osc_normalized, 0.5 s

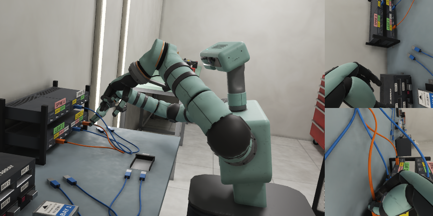R 684 -282 67, 58 0 -81, 0 100 0, 0, tips 14 31 104, 15 47 104, 6 37 54. L 443 344 314, 28 41 -87, -82 57 0, 26, tips 13 -13 105, 13 -66 106, 5 -37 62. Base. Camera 204 1256 561, 10 -97 -23, -98 -13 11

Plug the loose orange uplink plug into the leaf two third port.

[0.065, -0.007, -0.001, 0.000, 0.000, 0.000, 1.00, 0.000, 0.000, 0.000, 0.000, 0.000, 0.000, 0.000, 0.000, 0.000, -0.002, 0.001, 0.001, 0.000, 0.000, 0.000, 0.36, 0.000, 0.000, 0.000, 0.000, 0.000, 0.000, 0.000, 0.000, 0.000, 0.000, 0.000, 0.000]
